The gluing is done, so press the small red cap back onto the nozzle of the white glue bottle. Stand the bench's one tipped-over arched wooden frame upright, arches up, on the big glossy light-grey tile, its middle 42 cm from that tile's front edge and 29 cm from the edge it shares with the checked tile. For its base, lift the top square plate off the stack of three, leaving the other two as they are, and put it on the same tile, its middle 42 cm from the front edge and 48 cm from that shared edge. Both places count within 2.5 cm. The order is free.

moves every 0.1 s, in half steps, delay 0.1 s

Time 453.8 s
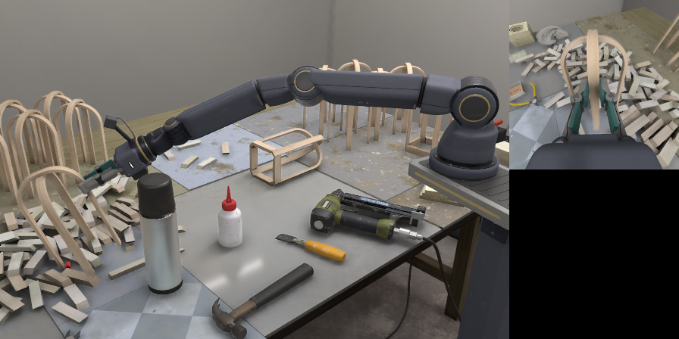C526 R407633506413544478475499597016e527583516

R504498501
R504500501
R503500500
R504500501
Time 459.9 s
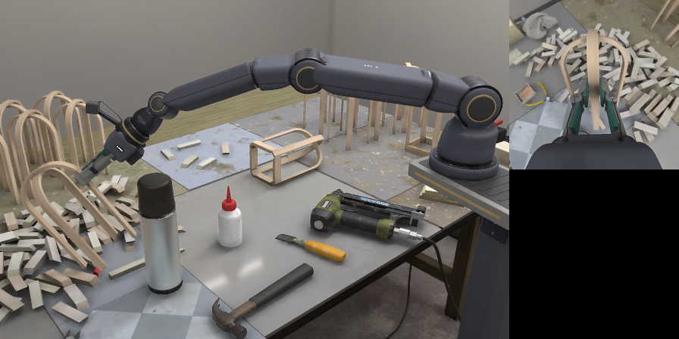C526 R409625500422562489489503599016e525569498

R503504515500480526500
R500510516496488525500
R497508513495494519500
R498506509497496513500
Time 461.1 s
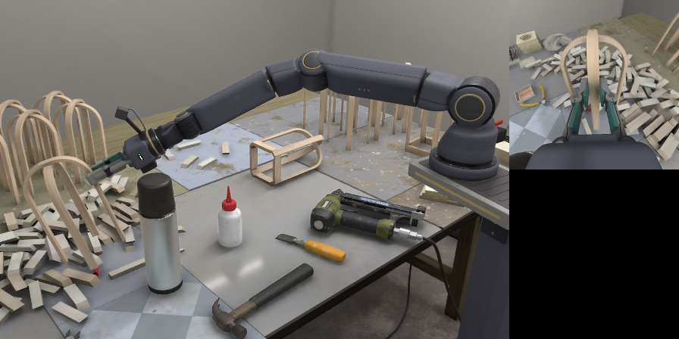C526 R413628505411539477476502597016e532578528

R531504506492504507500
R531504506492504507500
R526506505493502505500
R523508506495502503500
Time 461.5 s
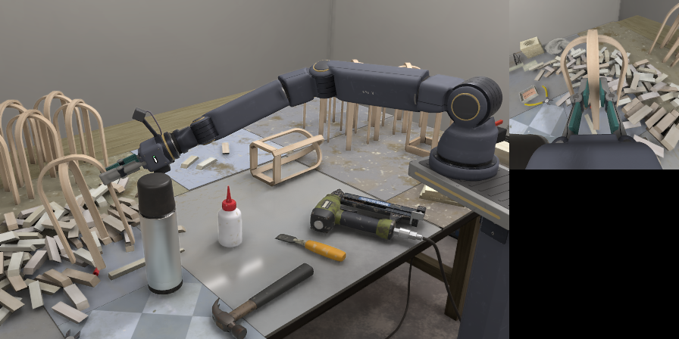C526 R420629507409534478479507597016e540589542

R520512503495502503500
R516512502496502502500
R513514503496502502500e513518510
R513514503e513518510
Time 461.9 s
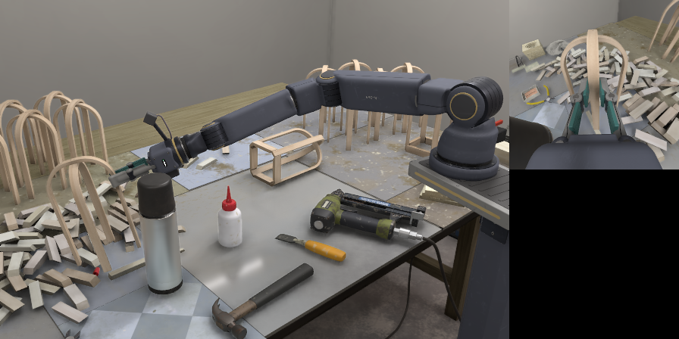C526 R424631507408532478480510598016e544594546

R512514501497500500500
R510512500
R506512499499500502500
R503512500
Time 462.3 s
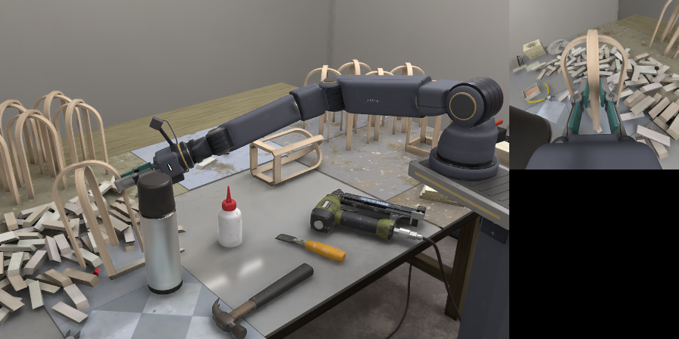C526 R426634508408531478480511597016e546599547

R503512500
R503512500
hold
hold
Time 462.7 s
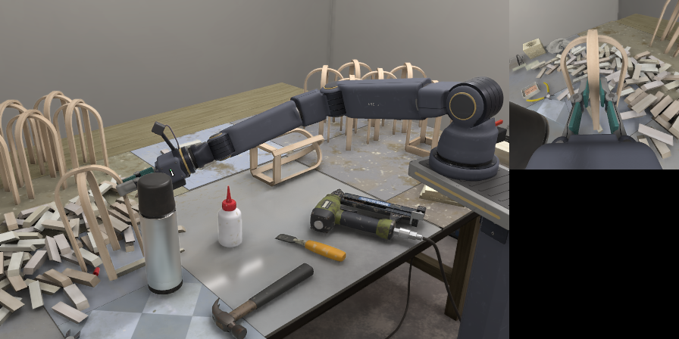C526 R427637508407531478480511597016e547601547

hold
R504500498
R507500498
R507500498
R508500496
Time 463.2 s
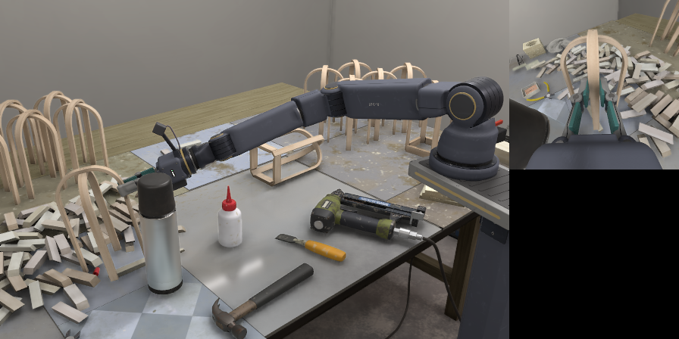C526 R428637507407531478481511597016e547601547

R510498497
R510498497
R507500498
R506500499503496500500
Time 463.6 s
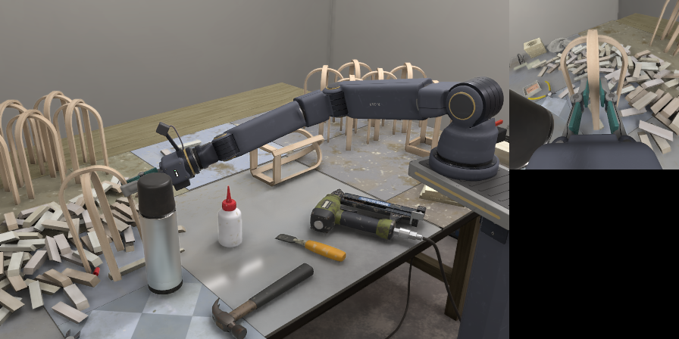C526 R429636507407531478481511597016e549602548

R504498501504490498500
R503496502507486498500
R502494501507486498500
R499496502505488497500
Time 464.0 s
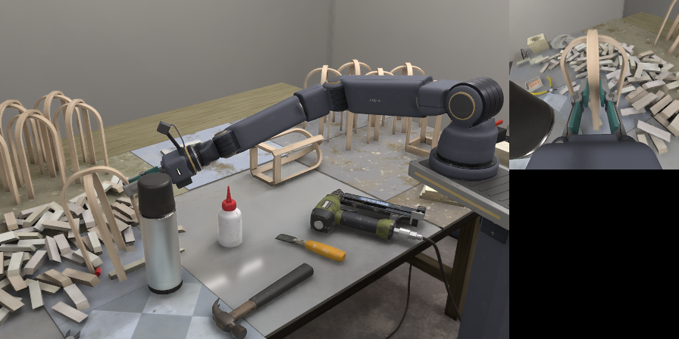C526 R430636507410533472473507596016e548595549

R496496505502492497500
R496496502502492497500
R496496502504492498500
R496496502504492498500
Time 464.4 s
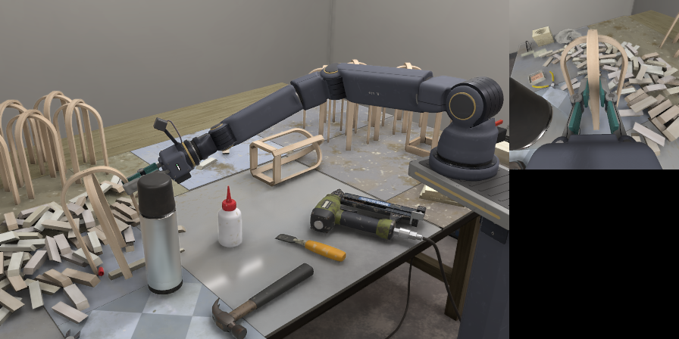C526 R430635507413536467467506594016e546590548

R496498505503492500500
R496498502501492498500
R496498502502492497500
R498496503504492498500
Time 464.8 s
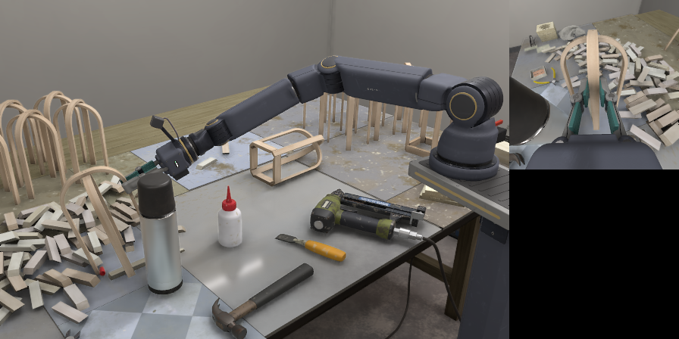C526 R429635508415538462461504592016e544585547

R498496503504490498500
R495496503502492497500
R496496505501492498500
R498498503503492500500
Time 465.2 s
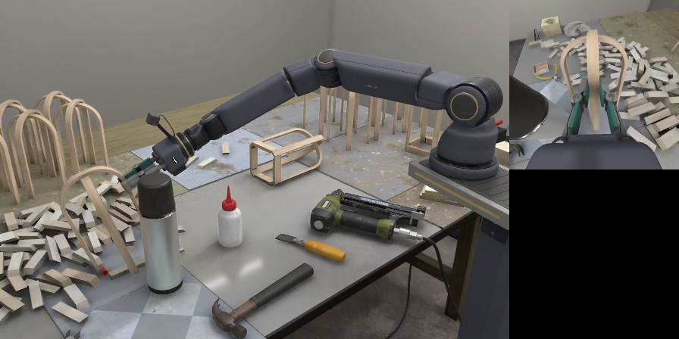C526 R428634509419541457455503589016e542581543

R496498505503492500500
R496498505501492498500
R496498505501492498500
R496498505501492498500
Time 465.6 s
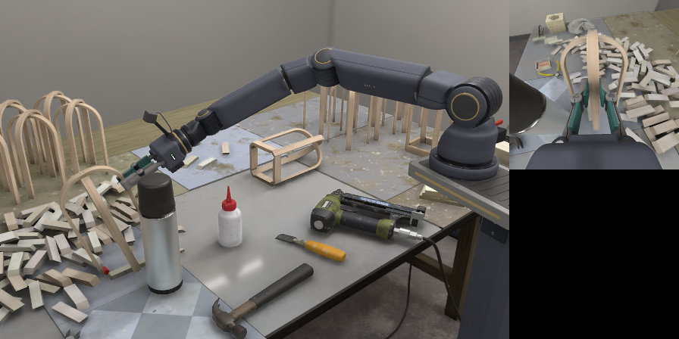C526 R427633510423542453449502586016e540580541

R498498503501492498500
R498498503501494498500
R495498503503494500500
R495498503503492500500
